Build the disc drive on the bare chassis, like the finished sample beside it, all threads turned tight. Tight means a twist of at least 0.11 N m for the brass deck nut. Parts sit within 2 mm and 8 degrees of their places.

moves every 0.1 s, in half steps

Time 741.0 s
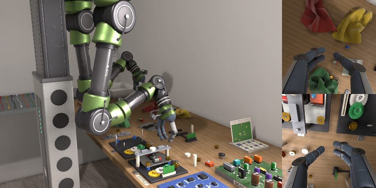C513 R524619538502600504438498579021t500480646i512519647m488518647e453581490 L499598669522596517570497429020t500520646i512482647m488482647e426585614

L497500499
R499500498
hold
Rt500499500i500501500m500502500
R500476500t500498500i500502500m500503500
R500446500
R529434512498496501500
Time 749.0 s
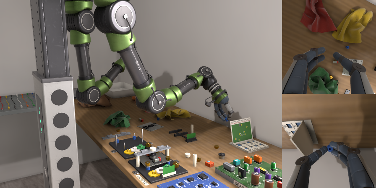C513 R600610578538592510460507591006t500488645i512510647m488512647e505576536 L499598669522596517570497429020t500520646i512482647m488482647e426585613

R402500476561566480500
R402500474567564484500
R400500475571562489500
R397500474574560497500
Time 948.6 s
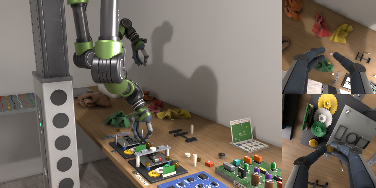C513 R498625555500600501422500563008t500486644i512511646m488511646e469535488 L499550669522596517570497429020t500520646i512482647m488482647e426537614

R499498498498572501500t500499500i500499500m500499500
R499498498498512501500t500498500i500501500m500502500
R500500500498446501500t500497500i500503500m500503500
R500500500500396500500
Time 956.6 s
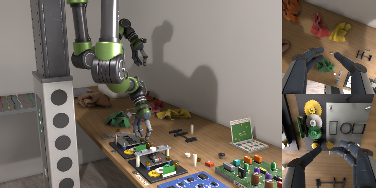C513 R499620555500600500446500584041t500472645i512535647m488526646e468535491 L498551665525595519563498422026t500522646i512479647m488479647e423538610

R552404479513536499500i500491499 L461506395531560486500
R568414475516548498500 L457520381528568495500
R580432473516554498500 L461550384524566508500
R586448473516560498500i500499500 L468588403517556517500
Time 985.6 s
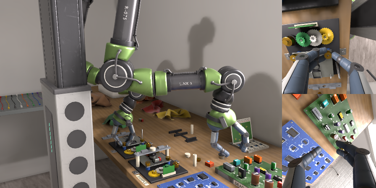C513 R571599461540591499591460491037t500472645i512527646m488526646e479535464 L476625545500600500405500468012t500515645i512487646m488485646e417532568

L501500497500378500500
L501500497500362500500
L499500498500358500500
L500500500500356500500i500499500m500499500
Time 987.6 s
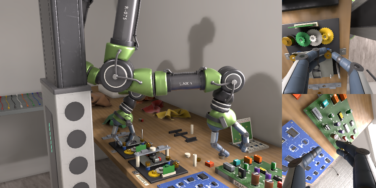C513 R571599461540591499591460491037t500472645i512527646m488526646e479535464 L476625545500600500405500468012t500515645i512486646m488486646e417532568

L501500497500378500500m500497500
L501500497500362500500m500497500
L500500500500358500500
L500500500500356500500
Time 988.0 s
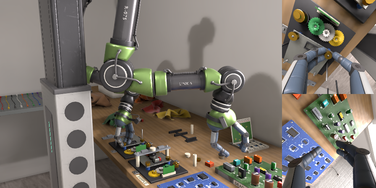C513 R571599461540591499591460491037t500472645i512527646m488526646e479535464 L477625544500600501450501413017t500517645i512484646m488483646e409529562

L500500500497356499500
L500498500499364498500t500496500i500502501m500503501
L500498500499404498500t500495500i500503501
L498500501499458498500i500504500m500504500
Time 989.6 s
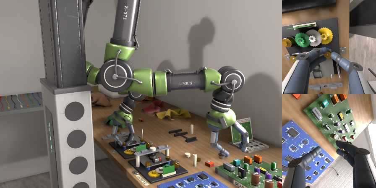C513 R571599461540591499591460491037t500472645i512527646m488526646e479535464 L476625545500600500403500476008t500513645i512488646m488487646e418532568

hold
hold
L502500499500498500500t500494498i500505499m500504499
L502500499500488500500t500501500i500501500m500501500
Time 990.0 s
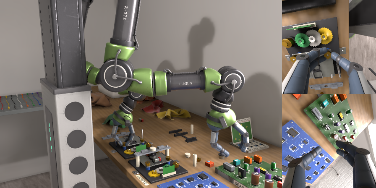C513 R571599461540591499591460491037t500472645i512527646m488526646e479535464 L476625545500600500403500476009t500513645i512488646m488487646e418533568

L502500499500450500500t500501500i500498500m500498500
L501500497500408500500t500502500i500497500m500497500
L501500497500376500500t500502500i500495500m500496500
L501500497500362500500t500502499
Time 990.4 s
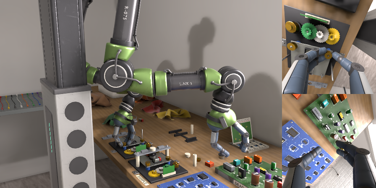C513 R571599461540591499591460491037t500472645i512527646m488526646e479535464 L477625544500600501427500432015t500517646i512485646m488484646e414531565

L500500500500358500500m500497500
L500500500499358498500i500498500
L500500500499356498500i500498500
L500500500499364498500t500497501i500503501m500503501
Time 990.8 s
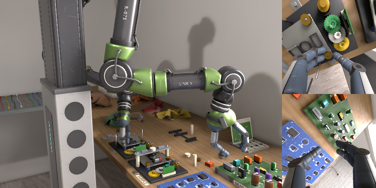C513 R571599461540591499591460491037t500472645i512527646m488526646e479535464 L477625544500600501499501400018t500518645i512483646m488482646e404527559

L498500501497404499500
L498500501499458498500t500496500i500504500m500504500
L498502501499530498500t500495500i500505500m500506500
L497502499499588498500t500499500i500505500
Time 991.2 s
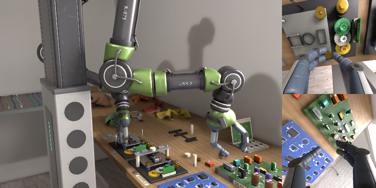C513 R571599461540591499591460491037t500472645i512527646m488526646e479535464 L477625544500600500518500402011t500515646i512487647m488487647e400524559

L498500501500624500500i500501500m500502500
L497502499500640500500t500494497i500503498m500502498
L498502501501644502500t500489495i500507497m500505497
L498500501499646503500t500486494i500510496m500508497
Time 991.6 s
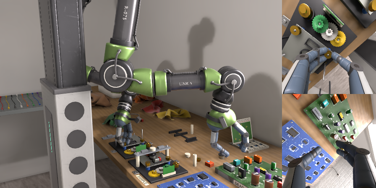C513 R571599461540591499591460491037t500472645i512527646m488526646e479535464 L476625544501600501445501417009t500514645i512487646m488488646e408529562

L498500501499648503500m500508497
L498500501499640503500t500490496i500507497m500506498
L500500500501598502500t500497499i500502499m500502499
L500500500501544502500t500501500i500499500m500499500
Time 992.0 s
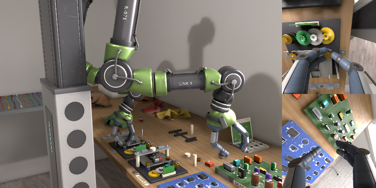C513 R571599461540591499591460491037t500472645i512527646m488526646e479535464 L476625545501600500405501470009t500514645i512487646m488488646e417532568

L501500497501474502500t500503500i500498500m500497500
L501500497500416500500t500503500i500496500m500496500
L501500497500380500500
L499500498500364500500t500502500m500497500
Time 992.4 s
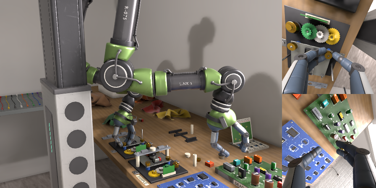C513 R571599461540591499591460491037t500472645i512527646m488526646e479535464 L477625544500600501427501432016t500517645i512484646m488484646e414531565

L500500500498358501500i500498500
L500500500498356501500i500498501
L500500500500356500500i500498501
L500500500500364500500t500496500i500502501m500502501
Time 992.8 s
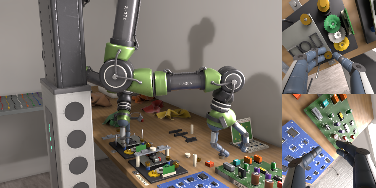C513 R571599461540591499591460491037t500472645i512527646m488526646e479535464 L477625544499600501499501400018t500518645i512484646m488483646e404527559

L498500501499404498500t500495500i500503501m500503501
L498500501499458498500i500504500m500504500
L498500501499530498500t500495500i500504500m500505500
L498500501499588498500t500500499i500499500m500505500
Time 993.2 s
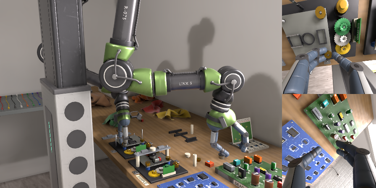C513 R571599461540591499591460491037t500472645i512527646m488526646e479535464 L477625544500600500517500402011t500515646i512486647m488486647e400524559

L498500501500624500500t500498499i500501500m500501500
L497502499500638500500t500493497i500505498m500502498
L498502501500644500500t500488496i500509497m500505498
L498500501501646502500t500486494i500511496m500508497
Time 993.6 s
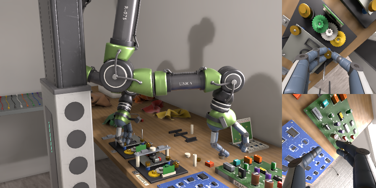C513 R571599461540591499591460491037t500472645i512527646m488526646e479535464 L476625544501600500445501417009t500514645i512487646m488487646e408529561

L498500501501648502500
L498500501501640502500t500491496i500507497m500506498
L500500500499598503500t500497499i500502499m500502499
L500500500499544503500t500501500i500499500m500499500
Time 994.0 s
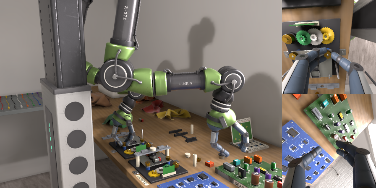C513 R571599461540591499591460491037t500472645i512527646m488526646e479535464 L476625545501600500404501470010t500514645i512487646m488487646e417532568

L502500499501474502500t500503500i500498500m500497500
L501500497501416502500t500503500i500496500m500496500
L501500497500380500500
L501500497500364500500t500502500
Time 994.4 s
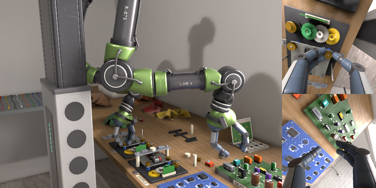C513 R571599461540591499591460491037t500472645i512527646m488526646e479535464 L477625544500600500427500432016t500517645i512484646m488484646e414531565

L500500500500358500500t500501500m500498500
L500500500500356500500i500498501
L500500500500356500500
L500500500499364498500t500497500i500502501m500502501
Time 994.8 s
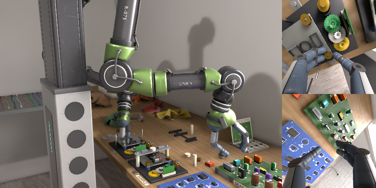C513 R571599461540591499591460491037t500472645i512527646m488526646e479535464 L477625544499600501499501400018t500518645i512483646m488482646e404527559

L500500500497404499500t500496500i500503501m500503501
L498500501499458498500t500496500i500504500m500504500
L498500501499530498500t500496500i500504500m500500501
L497502499499588498500t500499500i500501500m500501500
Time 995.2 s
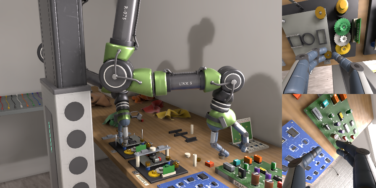C513 R571599461540591499591460491037t500472645i512527646m488526646e479535464 L477625544500600500517500402012t500515646i512486647m488485647e400524559

L498502501500624500500t500494497i500505498m500504498
L498502501500638500500t500489495i500508497m500508497
L498500501501644502500t500488494i500510496m500509496
L496500501501646502500m500508497
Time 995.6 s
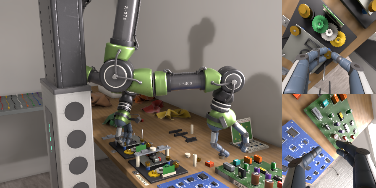C513 R571599461540591499591460491037t500472645i512527646m488526646e479535464 L477625544501600501445501417009t500513644i512488646m488487646e408529562

L498500501501648502500
L499498503499640503500t500489496m500507498
L498498501499602503500
hold
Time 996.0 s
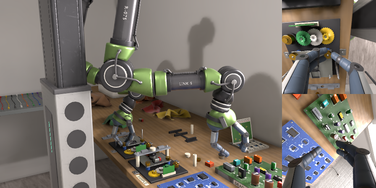C513 R571599461540591499591460491037t500472645i512527646m488526646e479535464 L476625545501600500404500472009t500513644i512488646m488487646e417532568

hold
L500500500
hold
hold
L500500500500498500500t500494498i500504499m500503499
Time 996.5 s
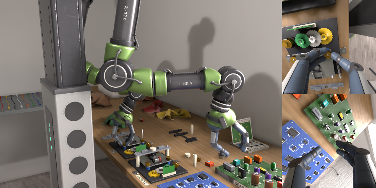C513 R571599461540591499591460491037t500472645i512527646m488526646e479535464 L476625545500600500403500477009t500513645i512488646m488487646e418533568

L502500499500488500500t500499500i500501500m500500501
L502500499500450500500t500501500i500498500m500498500
L502500499500408500500t500503500i500497500m500497500
L502500499500376500500i500497500
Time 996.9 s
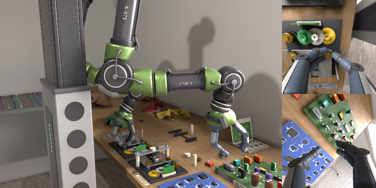C513 R571599461540591499591460491037t500472645i512527646m488526646e479535464 L477625545500600500410500456013t500516645i512487646m488485646e416532566

L501500497500362500500m500498500
L499500498500358500500t500500499i500498500m500498500
L500500500500356500500
L500500500500356500500
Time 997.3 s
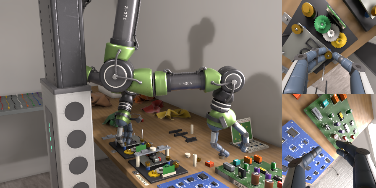C513 R571599461540591499591460491037t500472645i512527646m488526646e479535464 L477625544500600501469501405016t500517645i512485646m488483646e407528560

L500500500499364498500t500498501i500502501m500502501
L498500501497404499500i500503501m500503501
L498500501497458499500t500497501i500503501
L498500501499530498500t500496500i500504500m500498500
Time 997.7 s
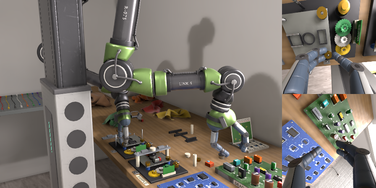C513 R571599461540591499591460491037t500472645i512527646m488526646e479535464 L477625545499600500528500404012t500516646i512487647m488485647e399524559

L497502499501588497500t500498499i500501499m500501499
L497502499500624500500t500494497i500505498m500505498
L497502499500638500500t500489495i500508497m500510497
L496500501501642502500t500488494i500510496
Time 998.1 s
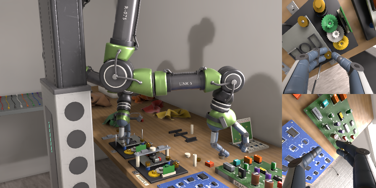C513 R571599461540591499591460491037t500472645i512527646m488526646e479535464 L477625544501600500472501404010t500514645i512488646m488486646e406528560

L496500501501644502500t500489495
L498500501501646502500
L499500503499638503500t500492497i500506498m500505499
L499498503499596503500t500497499i500502499m500502499
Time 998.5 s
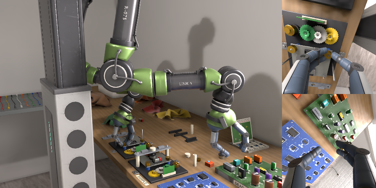C513 R571599461540591499591460491037t500472645i512527646m488526646e479535464 L476625544501600500411501455009t500514644i512489646m488487646e415532567

L500500500501542502500t500501500i500499500m500499500
L500500500501472502500t500502500i500498500m500497500
L500500500501414502500t500502500i500497500m500497500
L499500498500378500500
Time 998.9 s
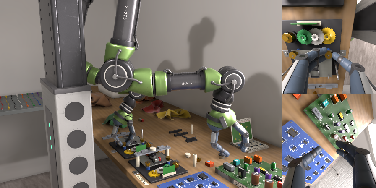C513 R571599461540591499591460491037t500472645i512527646m488526646e479535464 L477625545500600500410500456013t500517645i512487646m488485646e416532566

L501500497500362500500
L501500497500356500500m500499500
L502500499500356500500
L500500500500356500500m500499500
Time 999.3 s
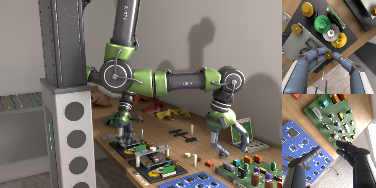C513 R571599461540591499591460491037t500472645i512527646m488526646e479535464 L477625544500600501469500405015t500517645i512486646m488484646e407528560

L500500500499364498500t500497501i500501501m500502501
L498500501499404498500i500502501
L498500501499458498500t500496500i500503501m500500501
L498500501499528498500t500497500i500498501m500498501
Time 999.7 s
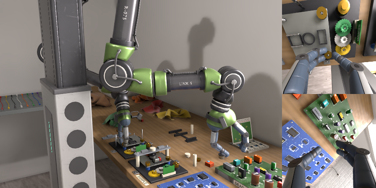C513 R571599461540591499591460491037t500472645i512527646m488526646e479535464 L477625544499600500528500404012t500515646i512487646m488484646e399524559

L497502499499586498500t500495498i500502499m500503499
L497502499500624500500t500490496i500506498m500507498
L497502499500640500500t500487494i500510496m500510497
L496500501498646501500
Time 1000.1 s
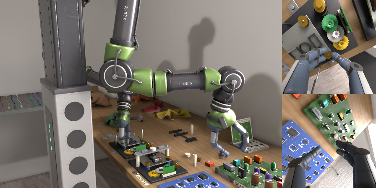C513 R571599461540591499591460491037t500472645i512527646m488526646e479535464 L477625544501600501473501404009t500513645i512488646m488486646e406528560

L497500503499648503500t500488495i500510496m500508497
L499500503499648503500
L499500503501640502500t500491496i500507497m500505498
L499500503501598502500t500497499i500502500m500502500
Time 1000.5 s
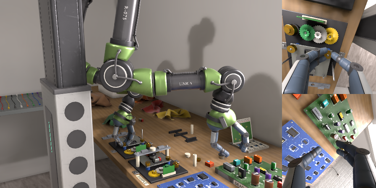C513 R571599461540591499591460491037t500472645i512527646m488526646e479535464 L476625544501600500411501454009t500513645i512488646m488487646e415532566

L500500500501544502500t500501500i500499500m500499500
L500500500501472502500t500502500i500498500m500497500
L500500500500416500500t500503500i500496500m500496500
L499500498500378500500
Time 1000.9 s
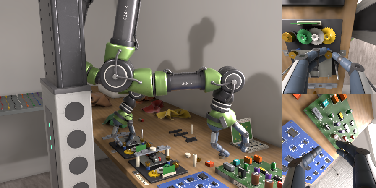C513 R571599461540591499591460491037t500472645i512527646m488526646e479535464 L477625545500600500411500455014t500517645i512487646m488485646e416532567

L501500497500364500500
L501500497500358500500i500498500m500498500
L502500499500356500500i500498500
L500500500499356498500
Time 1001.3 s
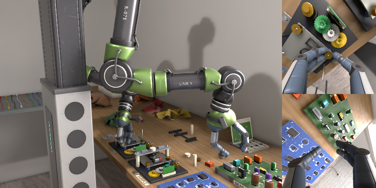C513 R571599461540591499591460491037t500472645i512527646m488526646e479535464 L477625544500600501469501405017t500518645i512484646m488482646e407528561

L500500500497364499500t500496500i500501501m500502501
L498500501497404499500t500495500i500502501
L498500501499458498500t500495500i500503501m500503501
L498500501499530498500t500499500i500504501m500504501
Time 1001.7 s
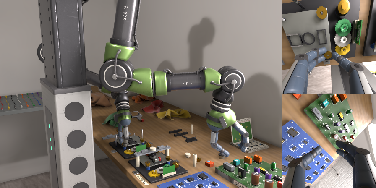C513 R571599461540591499591460491037t500472645i512527646m488526646e479535464 L477625544499600500528500404013t500515646i512486646m488484646e399524559

L498502501501588497500i500499500m500505500
L498502501500624500500m500502500
L497502499500640500500t500493498i500504499m500502499
L500502500500646500500t500488495i500509497m500504498
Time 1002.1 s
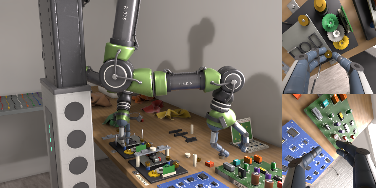C513 R571599461540591499591460491037t500472645i512527646m488526646e479535464 L477625544500600501473501404012t500515646i512485646m488487646e406528560

L500502500498648501500t500485493i500512496m500507497
L499500503499648503500t500486494
L501500502501640502500i500509497
L500500500501602502500t500488495
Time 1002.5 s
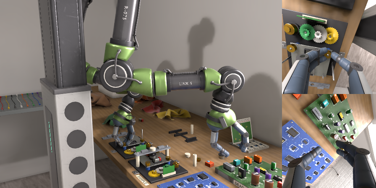C513 R571599461540591499591460491037t500472645i512527646m488526646e479535464 L476625545501600500412501453008t500513645i512488646m488488646e415532566

L500500500501560502500
hold
hold
hold
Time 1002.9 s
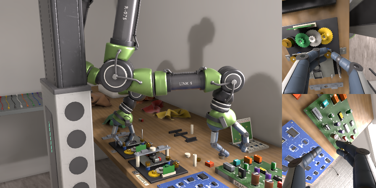C513 R571599461540591499591460491037t500472645i512527646m488526646e479535464 L476625545500600500403500477008t500513645i512488646m488488646e418532568

hold
L502500499500498500500t500494498i500505499m500503499
L502500499500488500500t500501500i500501500m500501500
L502500499500450500500t500501500i500498500m500498500
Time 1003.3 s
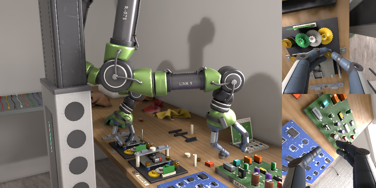C513 R571599461540591499591460491037t500472645i512527646m488526646e479535464 L476625545500600500403500475009t500514645i512488646m488488646e418533568

L501500497500408500500t500502500i500497500m500497500
L501500497500376500500t500502499i500495500m500496500
L501500497500362500500
L500500500498358501500m500498500
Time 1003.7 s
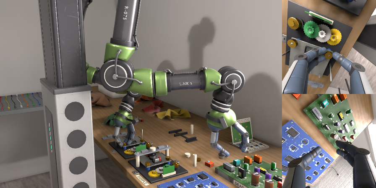C513 R571599461540591499591460491037t500472645i512527646m488526646e479535464 L477625544500600501434501425016t500517645i512485646m488484646e412531564

L500500500498356501500
L500500500500356500500m500499500
L500500500500364500500t500497501i500502501m500502501
L498500501499404498500i500503501m500503501
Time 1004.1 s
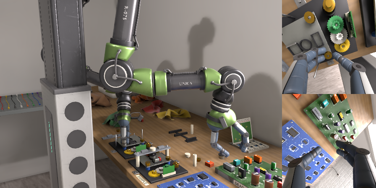C513 R571599461540591499591460491037t500472645i512527646m488526646e479535464 L477625544499600501509501400016t500517645i512484646m488483646e402526559

L498500501499458498500t500496501m500499501
L498502501499530498500t500495500i500504500m500498500
L497502499499588498500t500499499i500505500
L498502501500624500500t500498499i500499500m500501500
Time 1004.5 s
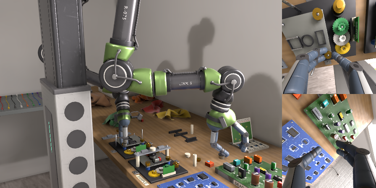C513 R571599461540591499591460491037t500472645i512527646m488526646e479535464 L477625544500600500510500400012t500515646i512488646m488483646e401525559

L496502500500640500500t500493497i500502499m500505499
L496502501501644502500t500488496i500506498m500508498
L494500502499646503500t500485494i500509497m500509497
L497500503499646503500
